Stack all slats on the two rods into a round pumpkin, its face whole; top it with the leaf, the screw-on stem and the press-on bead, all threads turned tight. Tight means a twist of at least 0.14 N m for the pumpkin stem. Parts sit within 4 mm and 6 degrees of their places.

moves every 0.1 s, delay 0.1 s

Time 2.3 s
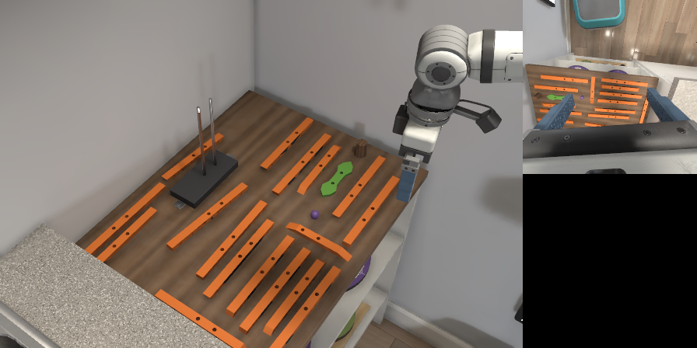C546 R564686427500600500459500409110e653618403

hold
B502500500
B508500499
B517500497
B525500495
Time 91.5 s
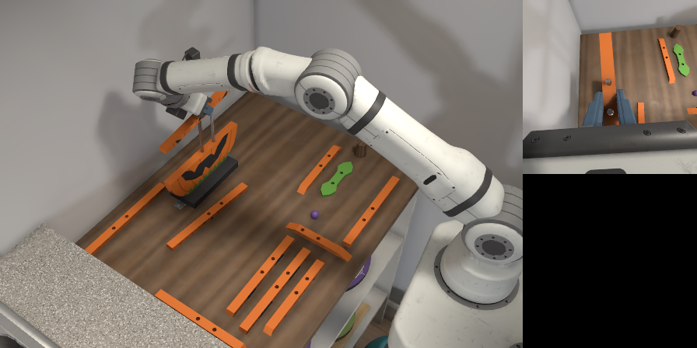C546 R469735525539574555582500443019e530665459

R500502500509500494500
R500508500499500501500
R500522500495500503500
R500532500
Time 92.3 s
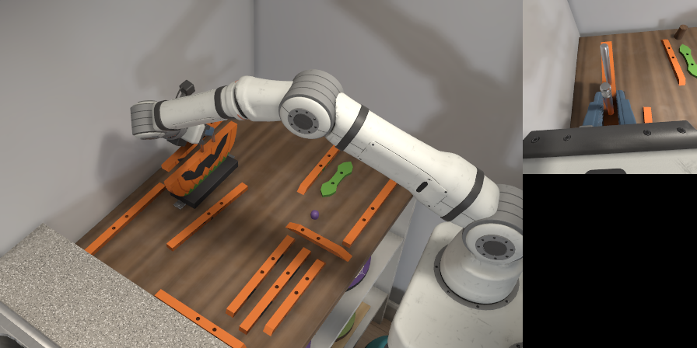C546 R469753525543567561582500443019e523675458

R500526500
R500514500500500501510
R500505500500500501509
hold
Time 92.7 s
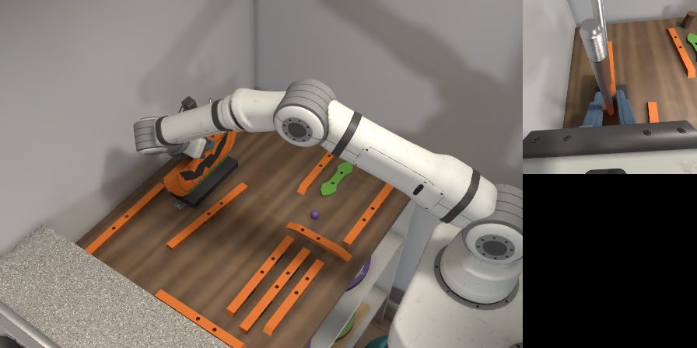C546 R469763525542567561582500443019e521681459

hold
hold
hold
hold
R494489490
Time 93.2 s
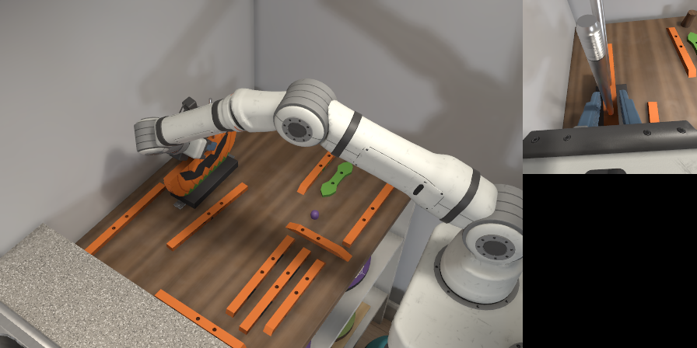C546 R469763525542567561582500443028e521681459

R486478480
R479470471499499501500
R474470466497499503500
R466479462491499508500
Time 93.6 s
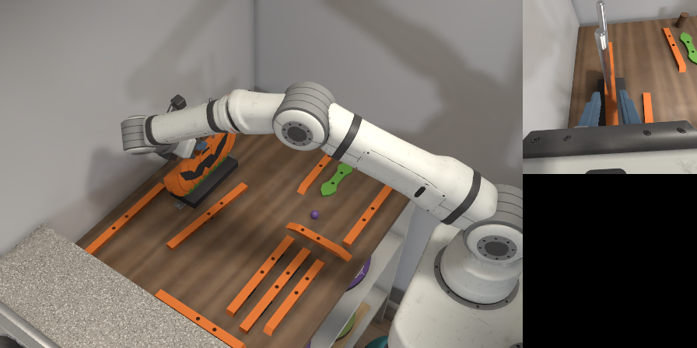C546 R462754516541568561583500444028e520679455

R459493459486498514500
R454507461483497517500
R453517463481497519500
R453526465481497519500
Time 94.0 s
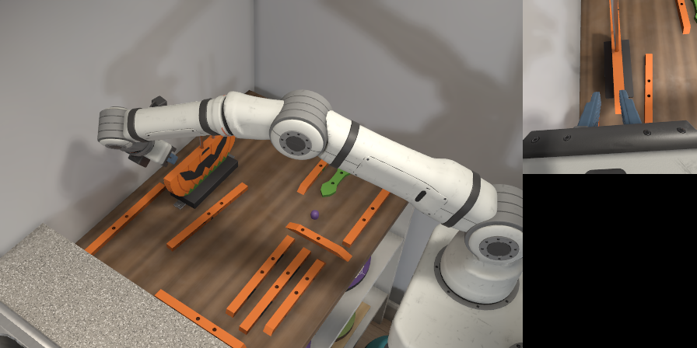C546 R445752500525585546584505446028e519680450

R454531468481498520500
R457537471481499520500
R461540477482499519500
R469540484486499515500
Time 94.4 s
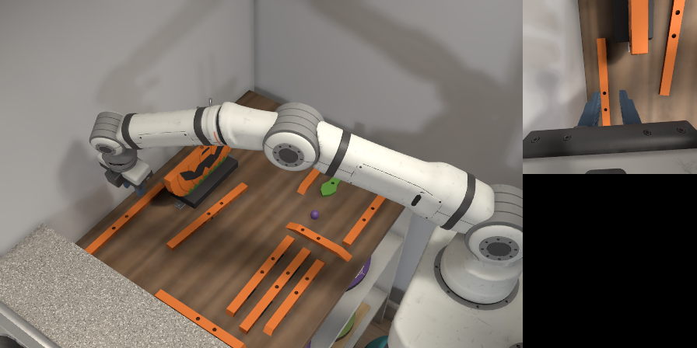C546 R427766486499598522583513445028e516687450

R477537490491500511500
R486531496495500506500
R493523500
R498513501
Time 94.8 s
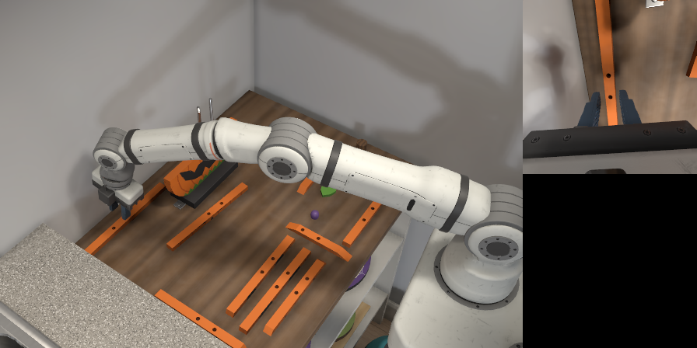C546 R419779483486599510581517444028e514697452

hold
R500500500
hold
hold
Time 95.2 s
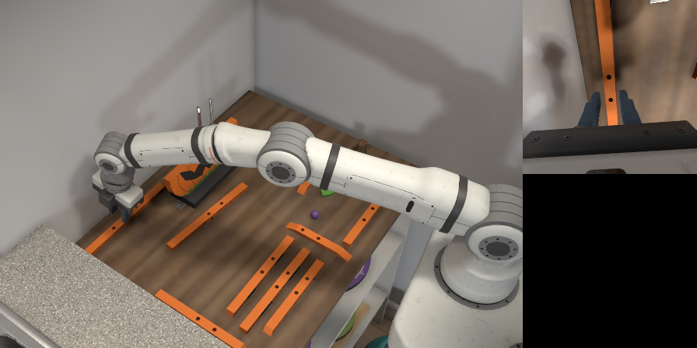C546 R418782483486599510581517444028e513700452

R499509501
R498519501
R498522502
R498515501
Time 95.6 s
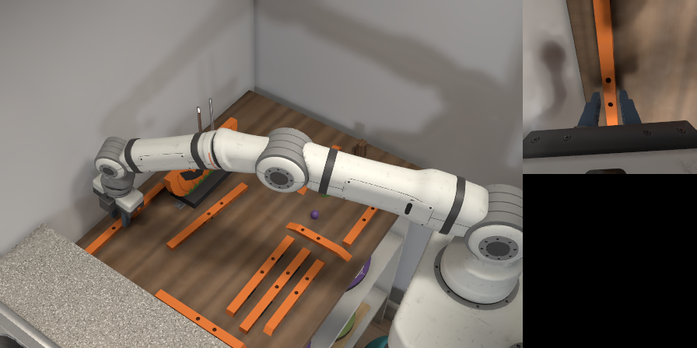C546 R418787483486599510581517444028e513704453

R499508501
R499504500500500501485
R499502500
hold
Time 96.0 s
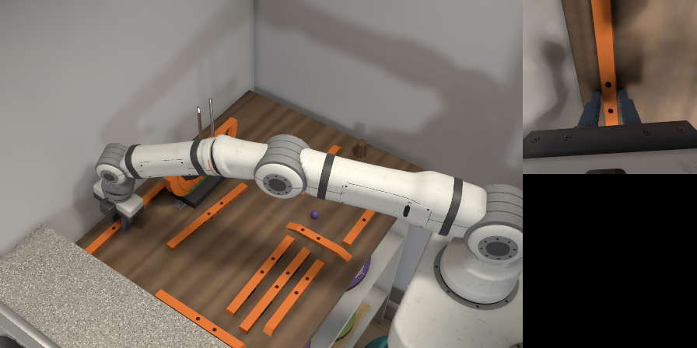C546 R417790483486598510581518444027e512709453

R500501500
hold
hold
R502487499
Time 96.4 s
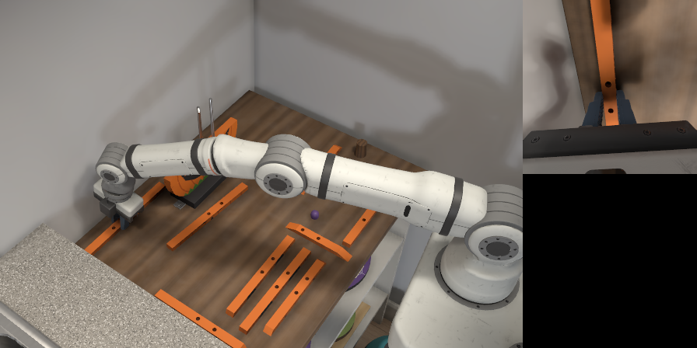C546 R417790483485598510581518444019e512709453

R504471499500500500490
R509454501500500500500
R516449504
R522447506
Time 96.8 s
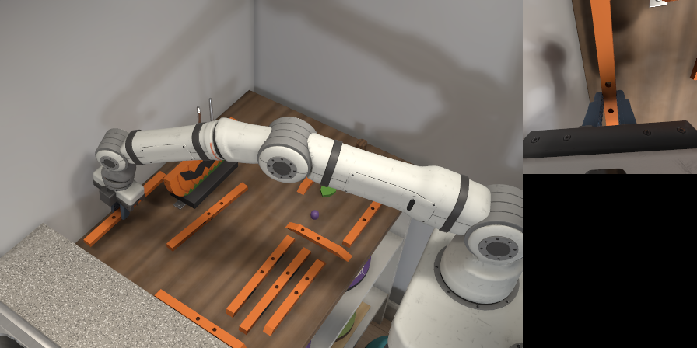C546 R419777484485598510581518444019e514698453

R526448505500502499500
R527451505499511499500
R527455506499522498500
R524464506498533497500
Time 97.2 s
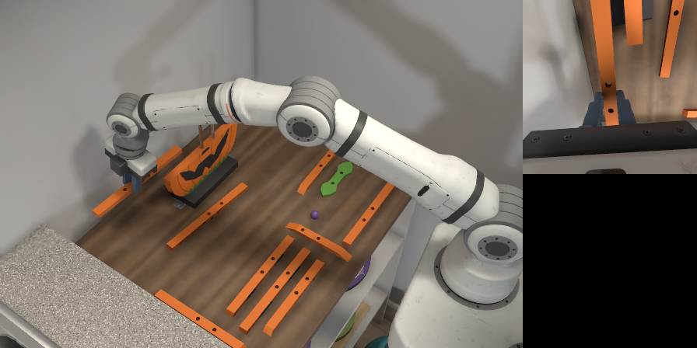C546 R430756486487599511575517436019e522675453

R521471504497539497500
R519475504497542498500
R520476504497542499500
R521476505496542499500
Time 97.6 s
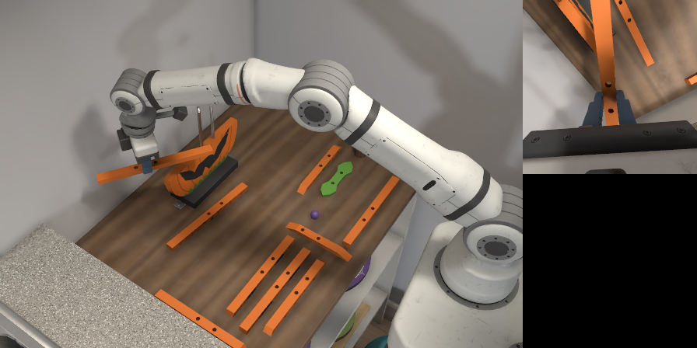C546 R439744488496599511529512405019e527666453

R521478505496543499500
R520479507496543500500
R520480508496542501500
R521481511497542502500
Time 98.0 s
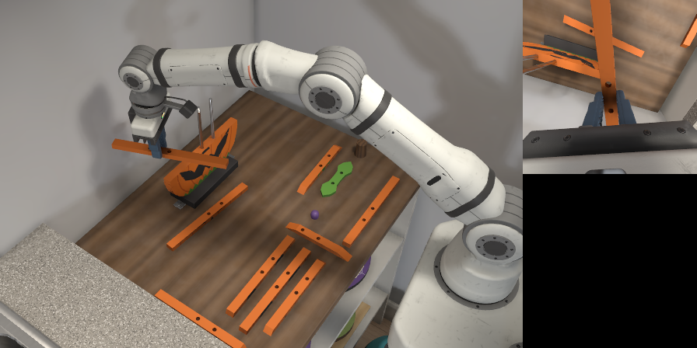C546 R447735491502600506469506405019e531660454

R520483513497542502500
R519485515497542502500
R518486517497542503500
R518488520498542503500
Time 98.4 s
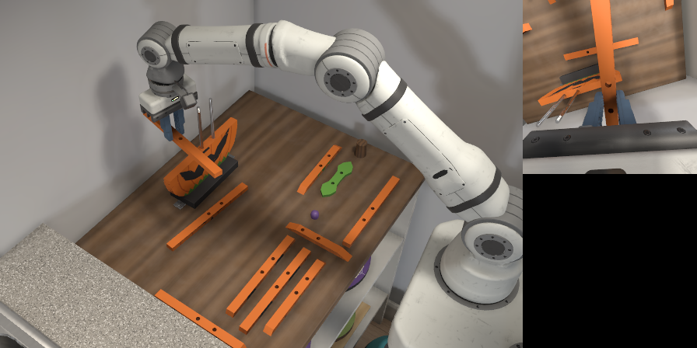C546 R455728497501600500420501440019e538654458

R517489522499542503500
R515491524500543503500
R514493525500543504500
R513494527501542504500
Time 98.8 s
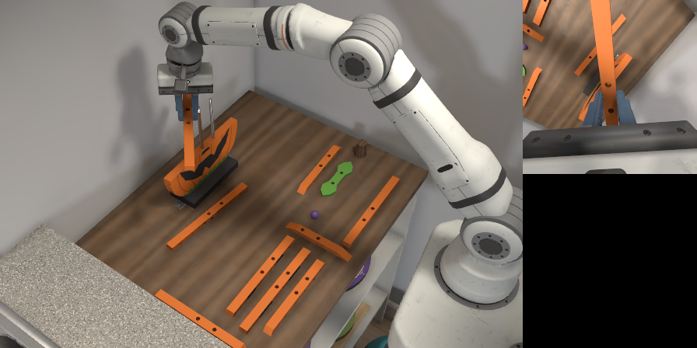C546 R462724506496600500400496498019e544649461

R512495528501540504500
R511498530501534503500
R511500531501526502500
R509504526501515501500
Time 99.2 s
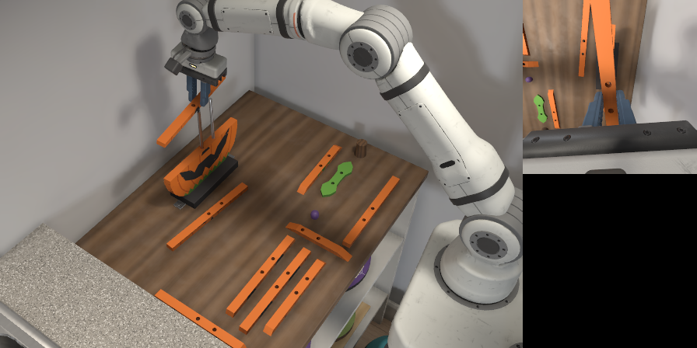C546 R467723518492600504413490549019e548647465

R505508517501507500500
R502507508
hold
hold
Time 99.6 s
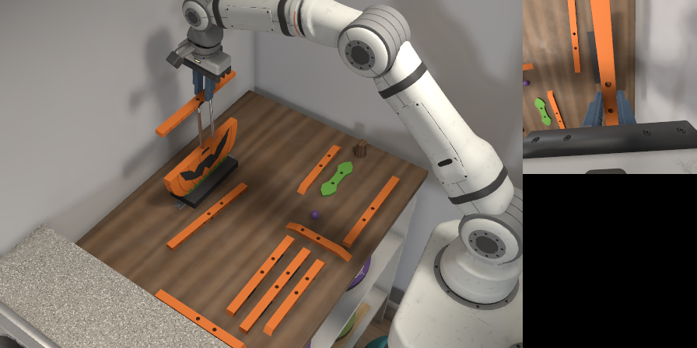C546 R469725525492599506419490557019e548649468

hold
R500502499497500497500
R500504500495500493500
R500506501496500494500
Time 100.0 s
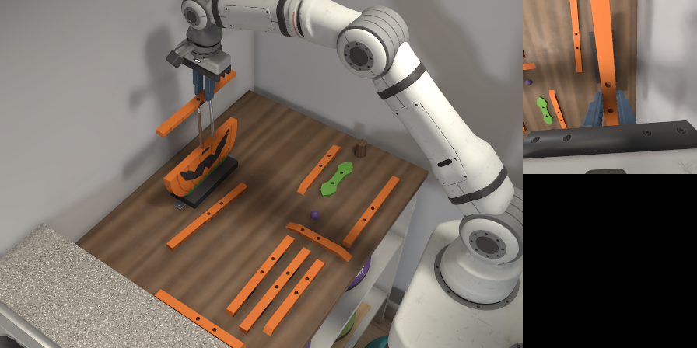C546 R469725524495600504418493557019e547650469

R500506500
R501507499
R500509499
R500510500
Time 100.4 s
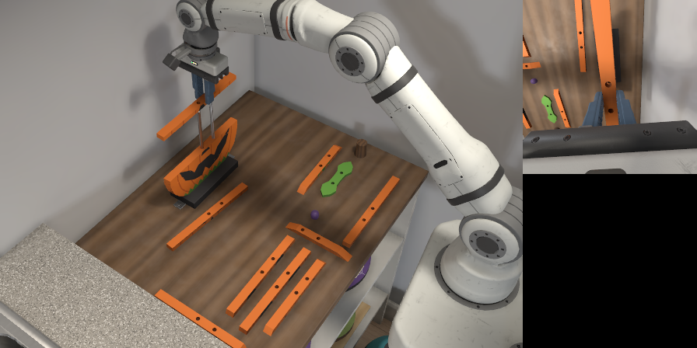C546 R469728525498600502418498557019e545654471

R502507499
R502505499
R502505499499500499500
R501506499497500497500
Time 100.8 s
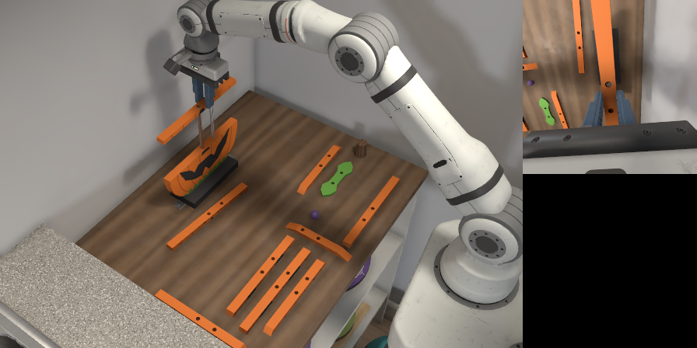C546 R469731525498600502418497558019e545654471

R500505500496499495500
R500503500
hold
hold
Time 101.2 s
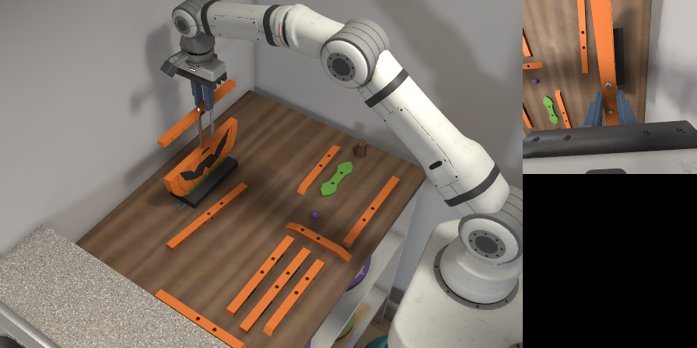C546 R468733525503600498418503557019e542659473

hold
hold
R500503500498500497500
R500506500496501497500
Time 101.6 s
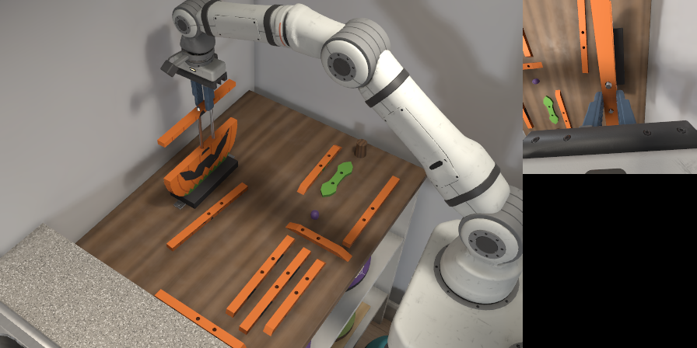C546 R469733525503600498418503557019e542658473

R500507500491501505500
R500504499486500515500
R500501498483501519500
R499500498482501518500
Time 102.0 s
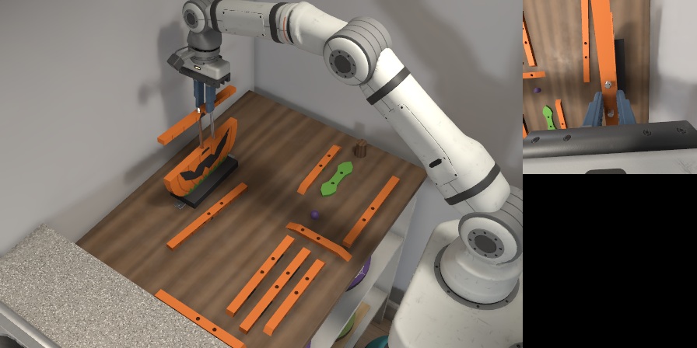C546 R469735525495599486418504557019e543660477

R499499499480501517500
R499499499479500516500
R500499499479500515500
R500498499479500515500
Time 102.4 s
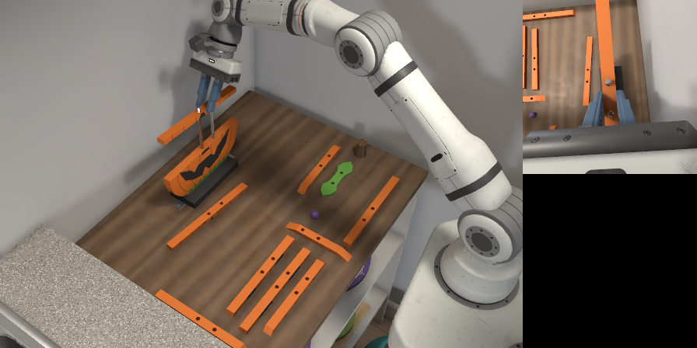C546 R468735524470585457418500557019e549661484

R500498500479500515500
R500499500481500514500
R500502500492500507500
R500507500502500499500
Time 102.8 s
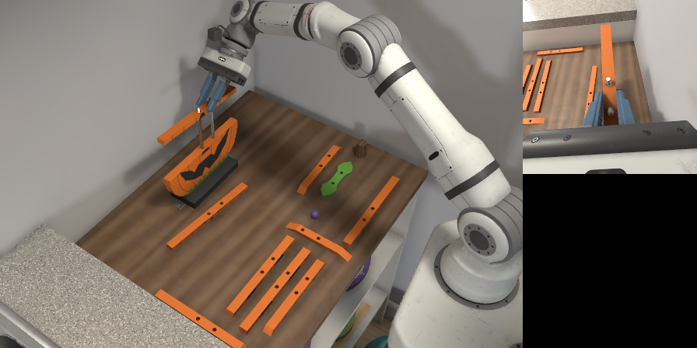C546 R468734524455562436418500557019e551669493

R500518500505500496500
R500527500
R501538500
R501543500
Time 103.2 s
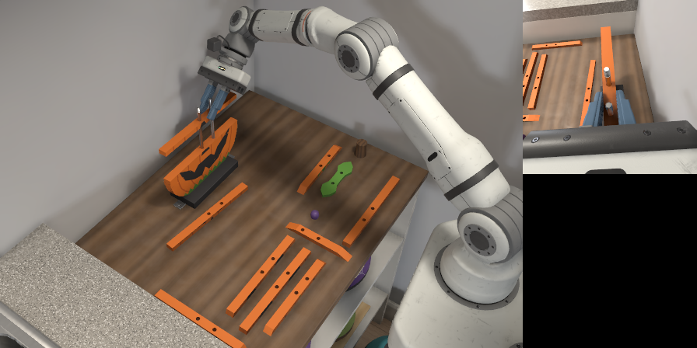C546 R468743524457566439418500557019e550671493

R501538500
R501529501
R501519500
R500511500501500500510
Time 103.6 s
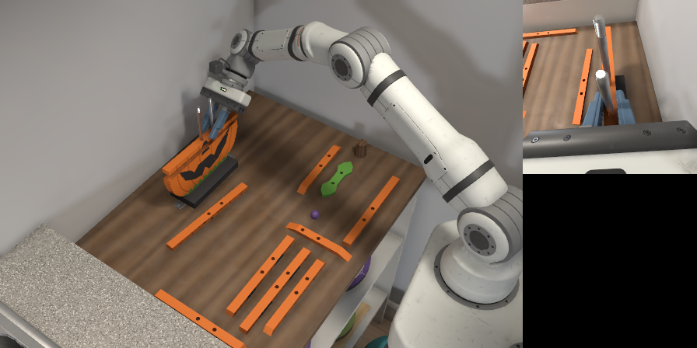C546 R468758524457566439418500557019e548678496

R500505500
hold
hold
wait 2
R507489509
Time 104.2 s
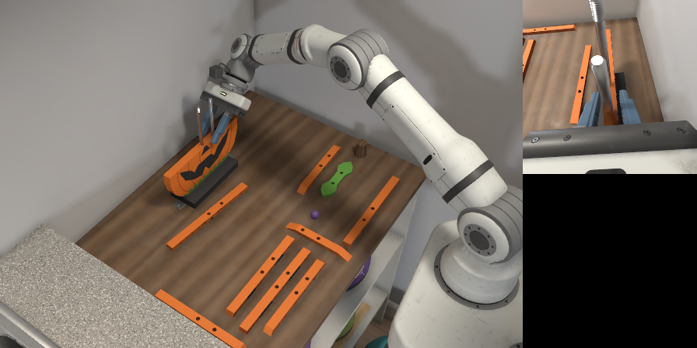C546 R468760524457567439418500557029e548679496

R515479518
R525473518501500499500
R529476507504501497500
R529490485510502492500
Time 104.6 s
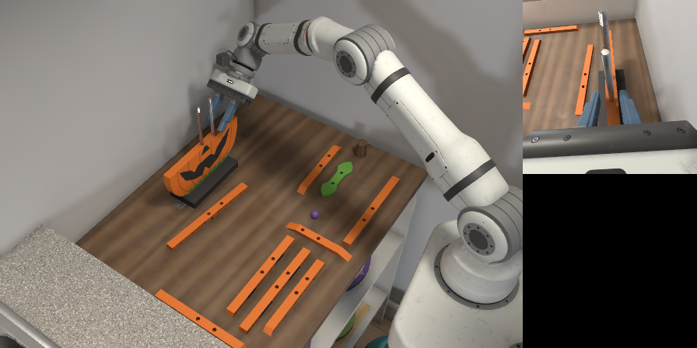C546 R474753530457567440418500558029e551676498

R526507464516502488500
R519519453519502485500
R512524452520503484500
R503528455521503483500
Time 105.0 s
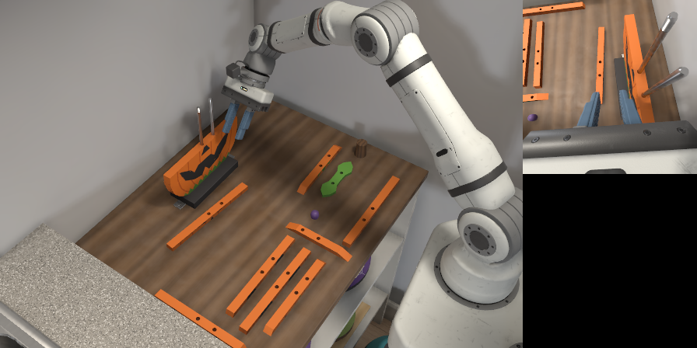C546 R484754519467583456420500560029e556656485

R495531458521503483500
R485533464520503483500
R478534471518503484500
R476533480514502488500
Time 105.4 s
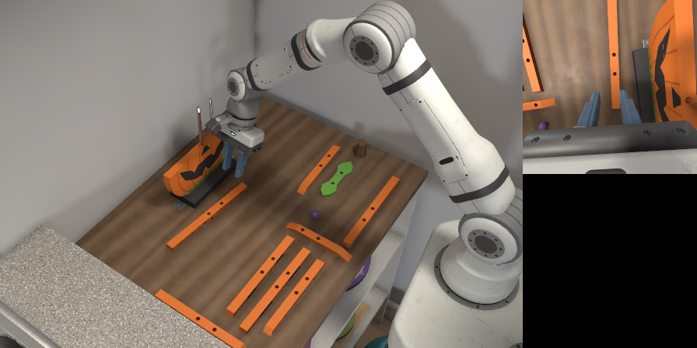C546 R483767501487598484423500564029e549649469

R478530488510502492500
R485524494505501496500
R491519497
R496511499
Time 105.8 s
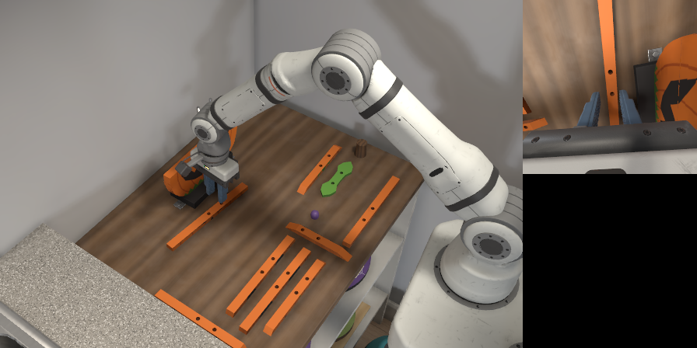C546 R474779495500600500425500566029e536658463

R499503500500500500500
hold
R500499500
R500502500
